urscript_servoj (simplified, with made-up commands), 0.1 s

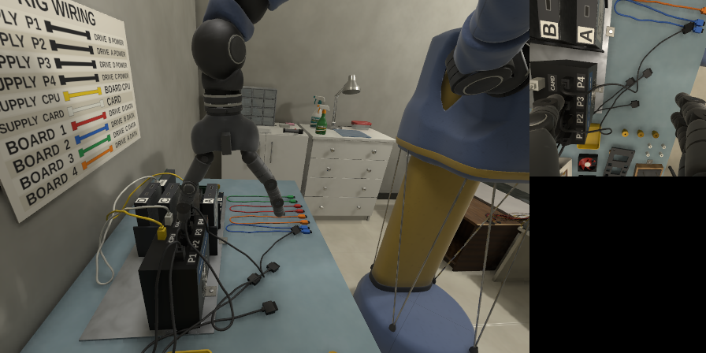R joints 129 32 107 94 51 32 45, 399 -923 990, 0 8 -100, -10 99 8, 152, tips 0 -88 178, 15 91 178, -15 90 178. Torso joints 684. Base. Camera 787 -901 1231, -91 9 -41, 7 100 7
servoj([2.2541, 0.5521, 1.8758, 1.6377, 0.8976, 0.5664, 0.7784])
rq_move(0)
set_thumb([0.000, -0.088, 0.178])
set_index([0.015, 0.091, 0.178])
set_middle([-0.015, 0.090, 0.178])
set_torso([0.684])
set_base([0.000, 0.000, 0.0000])

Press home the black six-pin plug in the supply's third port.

servoj([2.2857, 0.5913, 1.8994, 1.5633, 0.9245, 0.6670, 0.8515])
set_thumb([0.000, -0.089, 0.178])
set_base([0.000, 0.000, 0.0006])
